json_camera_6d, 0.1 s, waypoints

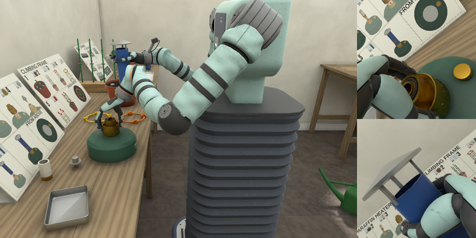R -240 -238 1006, -47 38 -80, -89 -20 42, 22, tips 12 21 103, 17 65 107, 3 46 104. L -246 24 920, -2 92 40, 94 -12 32, 53, tips 13 -7 105, 18 -73 105, 3 -72 105. Base. Camera 495, 2 -92 -39
{"right": {"position": [-0.240, -0.238, 1.006], "rotation": [0.002, -0.904, -0.427, -0.885, -0.200, 0.420], "gripper": 0.022, "thumb": [0.012, 0.021, 0.103], "index": [0.017, 0.065, 0.107], "middle": [0.003, 0.046, 0.104]}, "left": {"position": [-0.246, 0.024, 0.920], "rotation": [-0.346, -0.380, 0.858, 0.938, -0.124, 0.323], "gripper": 0.053, "thumb": [0.013, -0.007, 0.105], "index": [0.018, -0.073, 0.105], "middle": [0.003, -0.072, 0.105]}, "base": [0.000, 0.000, 0.000]}

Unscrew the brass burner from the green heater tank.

{"right": {"position": [-0.240, -0.238, 1.006], "rotation": [0.005, -0.903, -0.429, -0.888, -0.201, 0.413], "gripper": 0.006, "thumb": [0.013, 0.042, 0.098], "index": [0.017, 0.062, 0.107], "middle": [0.005, 0.030, 0.096]}, "left": {"position": [-0.245, 0.024, 0.921], "rotation": [-0.671, -0.298, 0.679, 0.741, -0.249, 0.623], "gripper": 0.039, "thumb": [0.013, -0.027, 0.102], "index": [0.017, -0.059, 0.105], "middle": [0.003, -0.063, 0.104]}, "base": [0.001, 0.000, -0.001]}
